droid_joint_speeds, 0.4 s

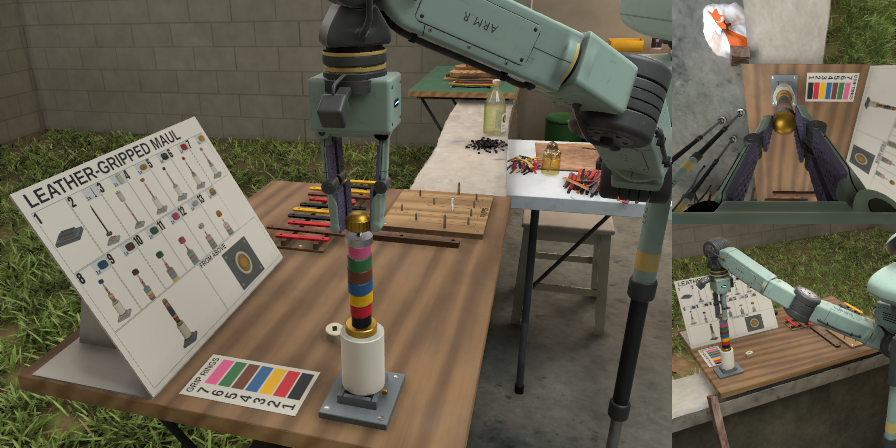R joints -63 118 82 47 74 114 -60, 712 360 249, 0 0 -100, 94 -33 0, 27. Torso joints 607. Base. Camera 735 983 492, 0 -92 -38, -100 1 -4

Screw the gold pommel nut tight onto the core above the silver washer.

[-0.03, -0.02, 0.00, 0.05, 0.00, -0.02, -0.02, 0.85, 0.000, 0.000, 0.000, 0.000]
